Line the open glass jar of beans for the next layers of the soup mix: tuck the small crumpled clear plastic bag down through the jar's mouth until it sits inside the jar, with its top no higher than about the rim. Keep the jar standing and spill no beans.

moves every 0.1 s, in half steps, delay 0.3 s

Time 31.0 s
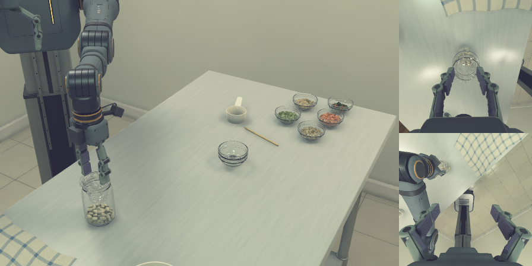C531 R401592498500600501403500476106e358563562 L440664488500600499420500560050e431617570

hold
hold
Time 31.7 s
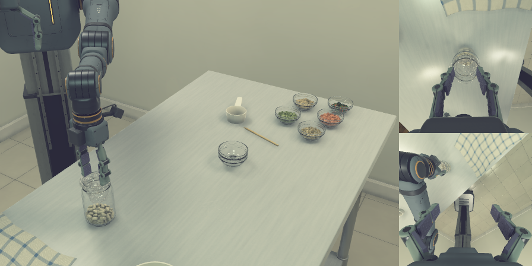C531 R401592498500600501403500476106e358563562 L440665489500600499420500560050e431617570

L497424509494500499540
L497442507496500498532
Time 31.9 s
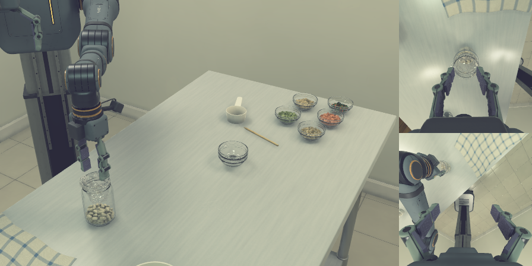C531 R401592498500600501403500476107e358563562 L440658488500600498420501560056e431616570

L499458506497500499500
hold
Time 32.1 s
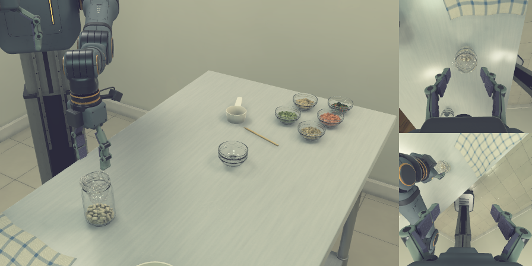C531 R401592498500600501403500476107e358563562 L440651489501600496420503560080e430616570

hold
L499498506
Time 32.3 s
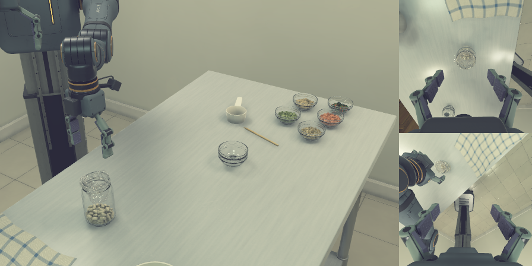C531 R401592498500600501403500476106e358563562 L440646489501600495420504560105e430615569

hold
hold
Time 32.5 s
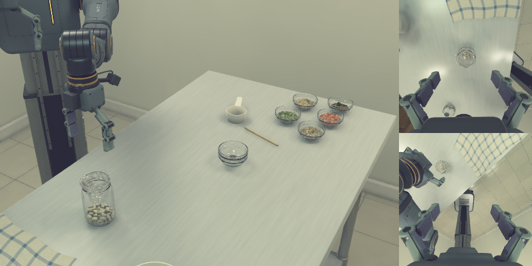C531 R401592498500600501403500476106e358563562 L440644489501600494420504560106e430614569

L498498504
hold
hold
